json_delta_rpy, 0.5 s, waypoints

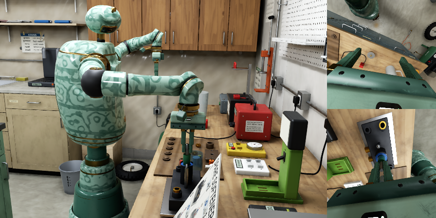R 398 -543 171, 0 0 -100, -99 14 0, 11. L 309 341 310, 0 0 -100, 0 100 0, 110. Base. Camera 276 -1489 542, 4 97 -24, 100 -4 1

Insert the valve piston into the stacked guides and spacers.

{"right": {"position": {"x": 0.0, "y": 0.0, "z": -30.0}, "rotation": {"roll": 0.0, "pitch": -0.4, "yaw": 0.4}, "grip": 0.07}, "left": {"position": {"x": -0.5, "y": 0.7, "z": 0.5}}, "base": {"forward": -0.1, "left": -0.1, "turn_left": -0.1}}
